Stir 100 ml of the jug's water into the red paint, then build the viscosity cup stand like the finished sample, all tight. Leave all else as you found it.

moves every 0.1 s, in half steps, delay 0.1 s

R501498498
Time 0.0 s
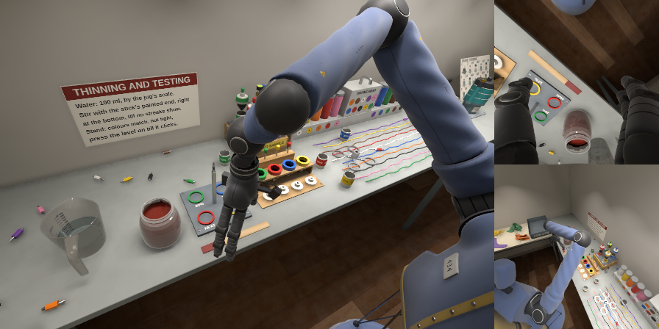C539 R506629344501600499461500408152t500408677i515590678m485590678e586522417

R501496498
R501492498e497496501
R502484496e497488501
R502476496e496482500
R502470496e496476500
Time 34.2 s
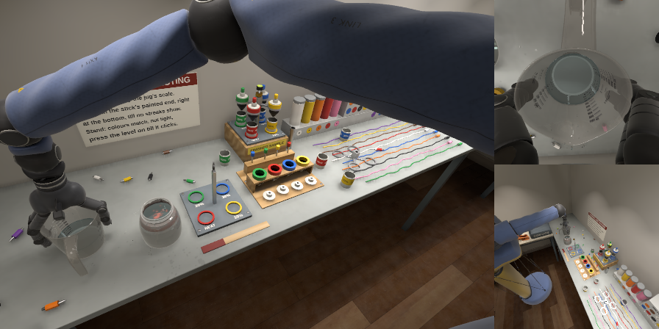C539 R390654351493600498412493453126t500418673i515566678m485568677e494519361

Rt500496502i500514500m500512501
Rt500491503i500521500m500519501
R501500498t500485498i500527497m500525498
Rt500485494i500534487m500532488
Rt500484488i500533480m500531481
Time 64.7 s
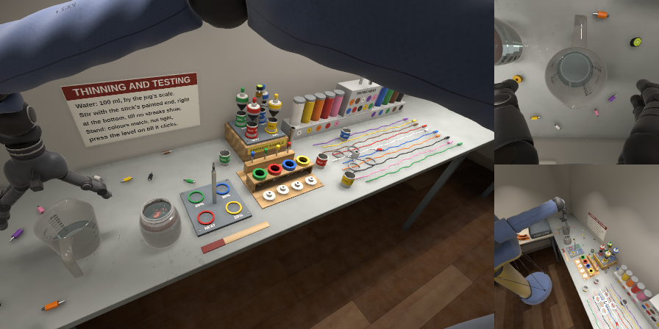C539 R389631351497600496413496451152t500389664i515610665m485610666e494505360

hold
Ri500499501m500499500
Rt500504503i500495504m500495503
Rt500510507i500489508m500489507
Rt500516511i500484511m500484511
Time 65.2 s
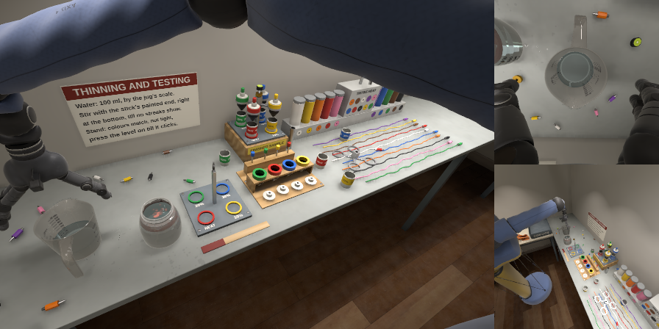C539 R389631351497600496413496451152t500393667i515606669m485605668e494505359

Rt500515510i500485510m500485510
Rt500510506
hold
hold
Ri500499500
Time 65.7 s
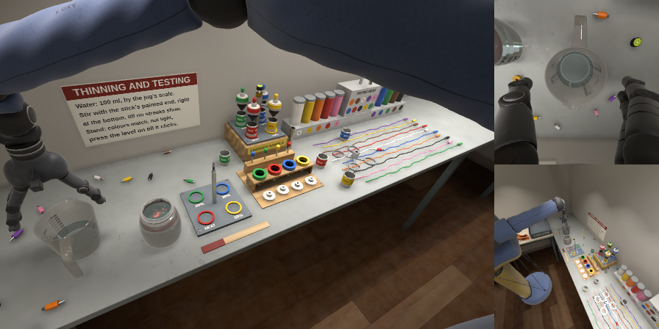C539 R389631351497600496413496451152t500408677i515591678m485591678e494505359

R510496499501498498500t500506500i500493500m500493500
R532494504501490498500t500512500i500488500m500488500
R561492508503480499500i500489499m500489499
R596490516505470498500t500509499i500490499m500490499
R618486518504462497500t500507499i500489499m500489499e574456560
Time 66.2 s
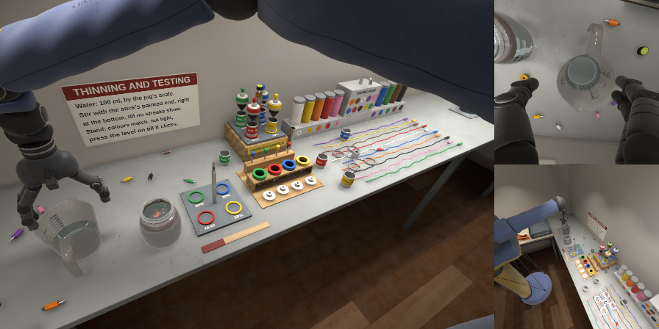C539 R401630352498600499420498440133t500421677i515577678m485577678e502500367

R626484520504460497500t500506500i500488500m500488500e580452559
R628486519502458496500t500506500i500488500m500487500e585456557
R627486518500458496500t500507500i500487500m500487500e586456551
R626486520500460496500t500508499i500488500m500487500
R624486519499460497500t500508499i500488500m500487500
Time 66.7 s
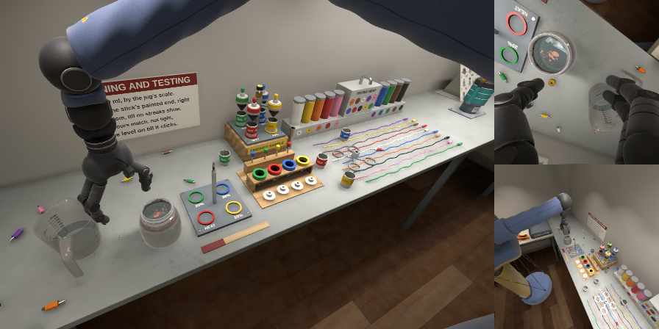C539 R434627358499600500448500414103t500432677i515558678m485557678e526487382

R626486520499460497500t500508500i500488499m500487498e597464543
R626480520499460497500t500509500i500488494m500488492e596460536
R624476519499460497500t500510500i500488488m500487486e599460531
R622470518499460497500t500510500i500487484m500488485e604460526
R622476518501460498500t500510499i500488488m500489490e605468525
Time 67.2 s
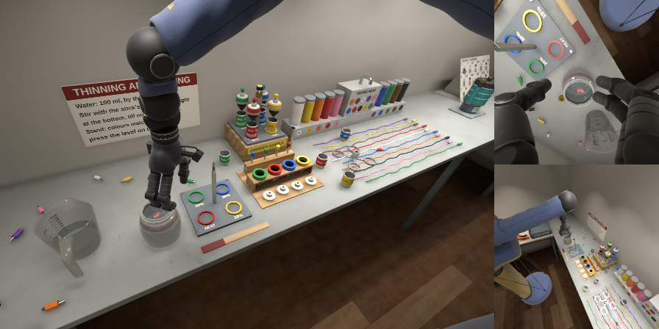C539 R468622363499600500483500401068t500446676i515538666m485536665e554475392

R622492518501460498500t500512492i500490494m500492496e603480524
R621516520499460497500t500512487i500497498m500498499e595498522
R615538519499462497500t500512484i500497499m500497499e586516521
R609554518499464497500t500511490i500498500e579530522
R603570515501466498500t500509495m500498500e570542522
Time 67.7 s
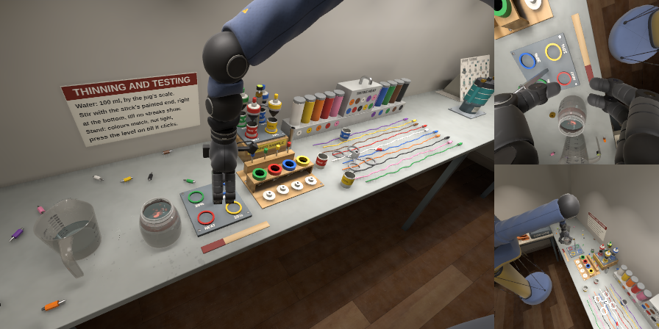C539 R499628368500600500519500402041t500465660i515529660m485528660e579475398

R594580515501470498500t500501503i500499500m500499500
R589586512501472498500t500502502i500493498m500493498
R581588510501474498500t500499499i500499500m500499500e561574522
R575588509500476500500t500503497i500501500m500501500e583604522
R560578507500480500500i500503501m500503501e590618519
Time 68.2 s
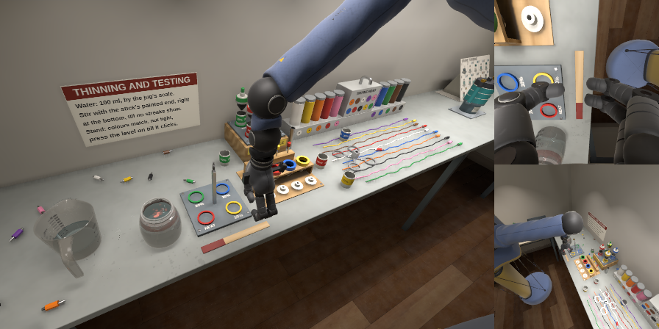C539 R522651372500600499544499410034t500469659i515526660m485526659e597493403

R535556503e567604511
R510532499t500501500e538574505
R497516496e521546502
Re513528500
R497498496
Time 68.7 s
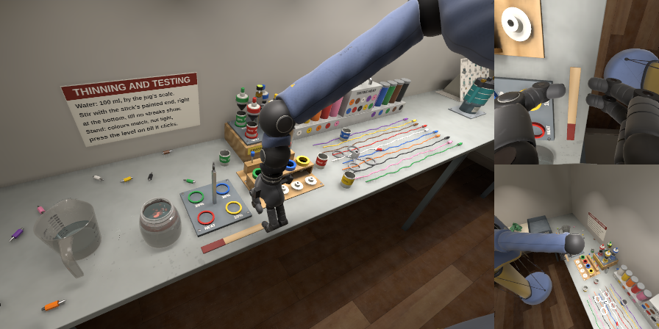C539 R526660373500600500548500412034t500471659i515527660m485527660e607510405

R502500496
hold
hold
R504508488e513530500
R508518477e525552500
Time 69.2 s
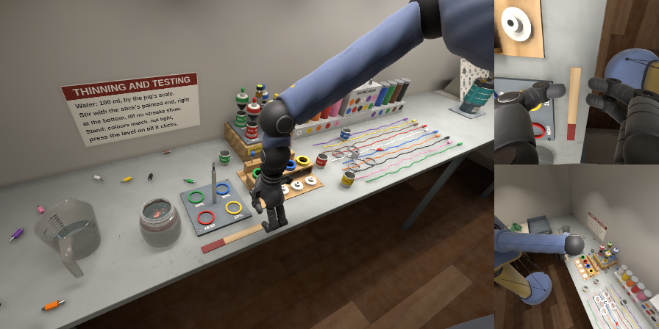C539 R527661372500600500548500412034t500471659i515527660m485527660e608513405

R513528471500502500500e530564498
R513534471502504501500e525566495
R510532478e518552496
R503526486
R499522493500500500500
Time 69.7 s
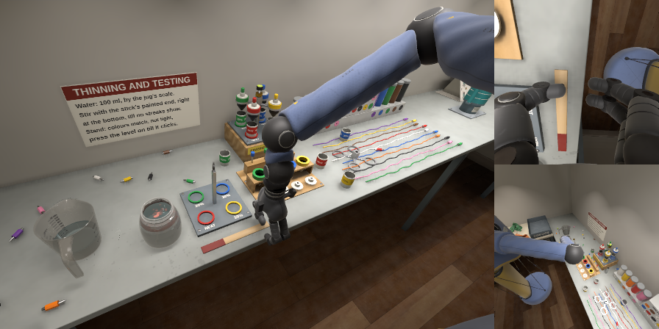C539 R530670367500600500546500411034t500471659i515527660m485527660e612526405

R500520496
R502510492
R507502483
R510502481
R509500482
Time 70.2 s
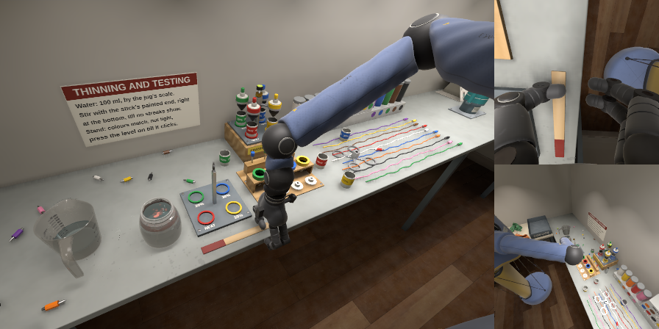C539 R531672364500600501546501411033t500471658i515527660m485527660e612528404

R504486488
R499472497t500499502
R492466511t500500501
R487468525
R485476524t500500499
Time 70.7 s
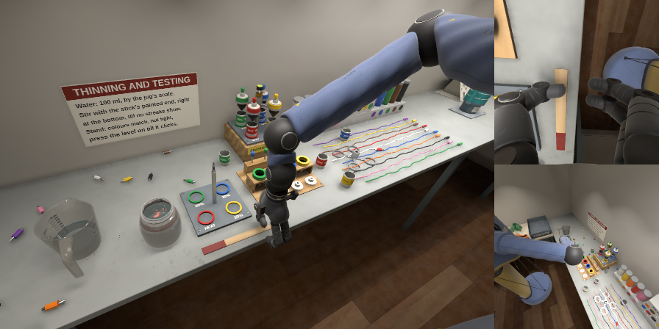C539 R530667366500600500546500411034t500471659i515527660m485527660e614525404

R489484517
R493488510
R494492506e500494500
Re502496501
R498496499
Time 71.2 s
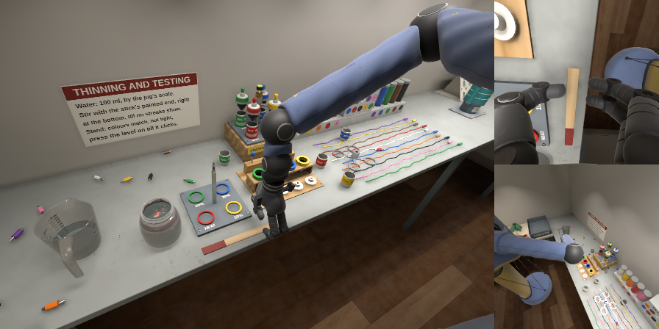C539 R528664370500600500546500411034t500471658i515527660m485527660e613523405

hold
hold
R507506483500502500500
R512516470500504500500
R512524470
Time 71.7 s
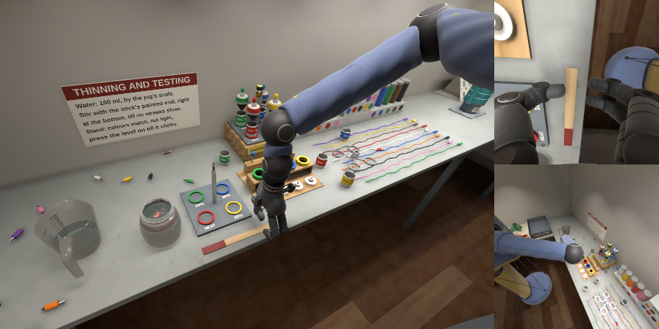C539 R529666367500600500545500411034t500471658i515527660m485527660e613525405

R506526480500502500500
R504526488
R503522495e500510500
R503512495e498504499
R502502492e503502499
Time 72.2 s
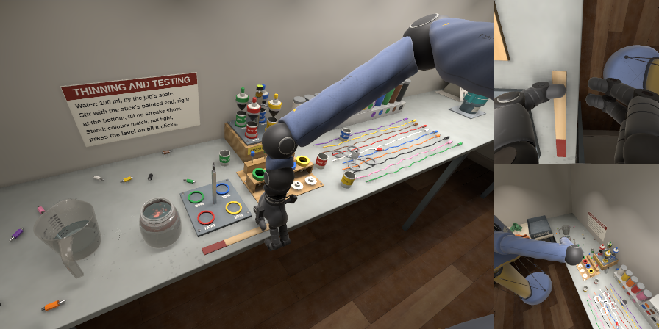C539 R530672364500600500544500410034t500471657i515527660m485527660e612528405

R504500488t500500501e508510498
R504498488t500500502e507504499
R502486492
R498472499
R491466513
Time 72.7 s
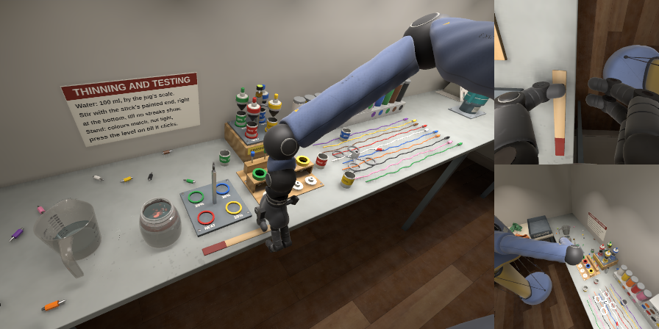C539 R531670363500600500544500410034t500471659i515527660m485527660e612527405

R486468526t500500499
R487476525
R491482518
R493488510
R494492506
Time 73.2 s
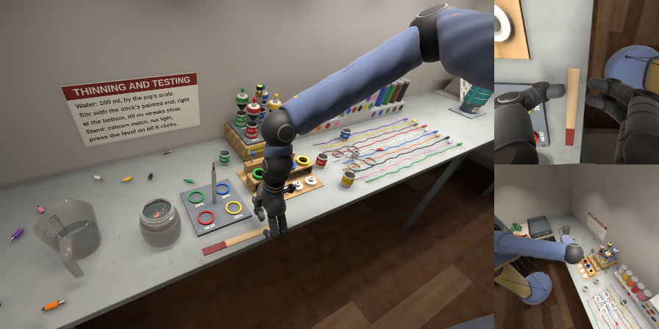C539 R528664369500600500544500410034t500471658i515527660m485527660e613523405

hold
hold
hold
R498514499502502501500
R498528499
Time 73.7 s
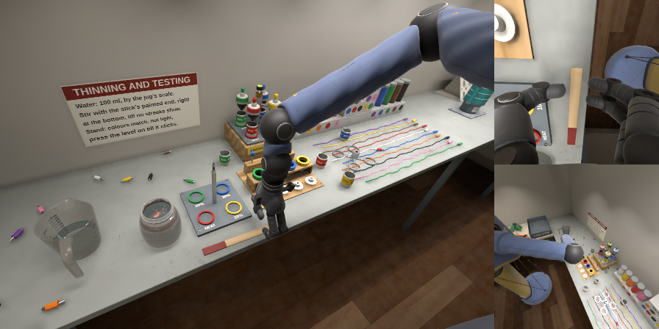C539 R528665370500600500544500410034t500471658i515527660m485527660e613524405

R498536499500502500500
R498532499e496518500
R501526498
R501514498
R500506496
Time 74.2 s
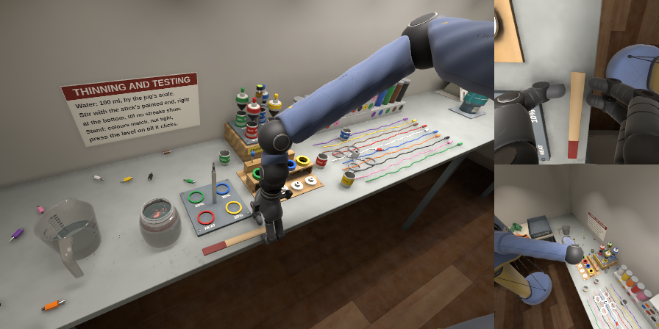C539 R528673370500600500543500410034t500471658i515527659m485527659e611528405

Rm500501501
hold
hold
Rt500505500i500496501m500496501
hold
